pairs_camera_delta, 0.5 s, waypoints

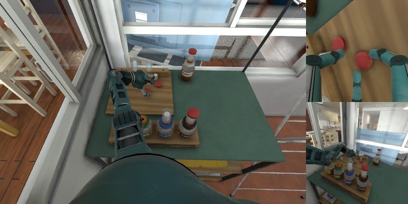R -29 -86 873, 41 29 86, -73 67 13, 60, tips 0 -38 152, 33 19 152, -33 19 152. Base. Head -8 55. Camera 714, 0 -57 -82

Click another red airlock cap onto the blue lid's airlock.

position x=+6 y=+4 z=+13 rotation rx=+0.1 ry=-0.1 rz=+0.0 grip=-1 thumb thumb_x=+0 thumb_y=+1 thumb_z=+0 index index_x=-1 index_y=+0 index_z=+0 middle middle_x=+1 middle_y=+0 middle_z=+0 | base forward=+0 left=+0 turn_left=+0.0 | head pan=+0.2 tilt=+0.0
